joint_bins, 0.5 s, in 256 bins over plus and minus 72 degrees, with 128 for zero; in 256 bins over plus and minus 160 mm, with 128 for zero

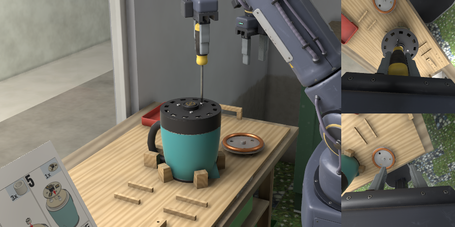R joints -38 21 -53 102 -3 60 15, 426 -289 254, 0 0 -100, -43 -90 0, 50. L joints -22 42 27 69 -31 88 -87, 471 -38 341, -1 -2 -100, -68 74 -1, 29. Torso joints 580. Base. Camera -36 1041 652, 45 -81 -38, -88 -48 -2

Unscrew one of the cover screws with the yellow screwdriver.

128 128 128 128 128 128 128 116 115 123 105 131 141 121 232 0 128 128 128 128
